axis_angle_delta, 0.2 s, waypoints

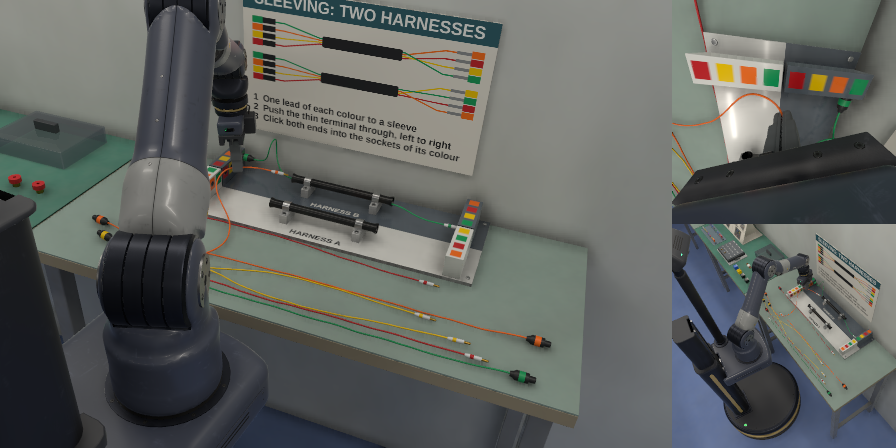R 570 231 66, 4 -6 -100, 87 49 0, 1. Base. Camera -381 -430 691, 76 34 -55, 44 -89 6

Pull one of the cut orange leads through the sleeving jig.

position: 0.0 0.1 -0.3; rotation: 0.87 0.47 0.18 1.3; gripper: 0.0
base: 0.0 0.0 0.1
